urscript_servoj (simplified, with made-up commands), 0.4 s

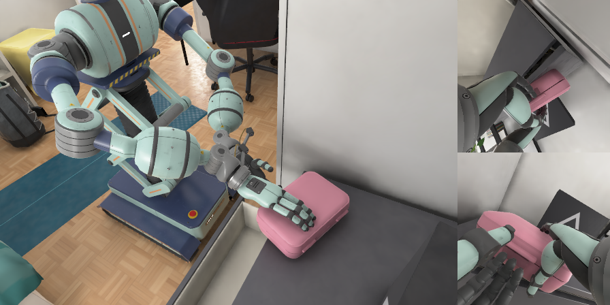R joints 86 32 -112 72 16 -39 105, 777 -226 747, 46 4 -89, 88 -17 45, 96, tips 0 -8 120, 21 133 105, 4 138 105, -13 135 102. L joints 62 -4 -93 55 -35 -39 -71, 713 -158 781, 78 -36 52, -47 22 85, 44, tips 15 -18 124, 21 -76 125, 4 -76 125, -12 -77 121. Torso joints 244. Camera 923 -615 1385, -43 57 -70, 85 51 -10
right: servoj([1.4976, 0.5666, -1.9526, 1.2495, 0.2856, -0.6852, 1.8244])
right: rq_move(0)
right: set_thumb([0.000, -0.008, 0.120])
right: set_index([0.021, 0.133, 0.105])
right: set_middle([0.004, 0.138, 0.105])
right: set_ring([-0.013, 0.135, 0.102])
left: servoj([1.0813, -0.0704, -1.6217, 0.9581, -0.6082, -0.6767, -1.2376])
left: rq_move(139)
left: set_thumb([0.015, -0.018, 0.124])
left: set_index([0.021, -0.076, 0.125])
left: set_middle([0.004, -0.076, 0.125])
left: set_ring([-0.012, -0.077, 0.121])
set_torso([0.244])

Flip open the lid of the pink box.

right: servoj([1.4792, 0.5681, -1.9642, 1.2555, 0.2977, -0.6880, 1.8290])
right: set_thumb([0.001, 0.029, 0.125])
right: set_index([0.020, 0.107, 0.118])
right: set_middle([0.002, 0.105, 0.118])
right: set_ring([-0.014, 0.112, 0.114])
left: servoj([1.0812, -0.0836, -1.6200, 0.9294, -0.6198, -0.6640, -1.2248])
left: rq_move(140)
left: set_thumb([0.015, -0.017, 0.124])
left: set_ring([-0.012, -0.077, 0.122])
